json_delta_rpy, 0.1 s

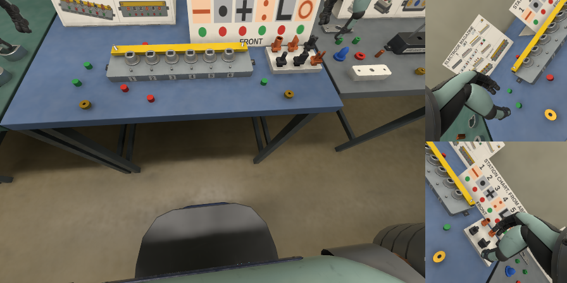R 563 -322 174, 0 0 -100, 98 20 -1, 43, tips 12 11 105, 18 67 105, 4 67 105. L 566 349 174, -1 0 -100, -98 21 1, 41, tips 12 -12 105, 18 -66 105, 3 -66 106. Base. Head -6 50. Camera 215 -8 381, 39 -7 -92, -10 -99 3

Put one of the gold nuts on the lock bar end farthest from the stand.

{"right": {"position": {"x": -0.2, "y": 0.2, "z": -6.0}}, "left": {"position": {"x": 0.0, "y": 0.4, "z": -7.3}, "grip": 0.52}}
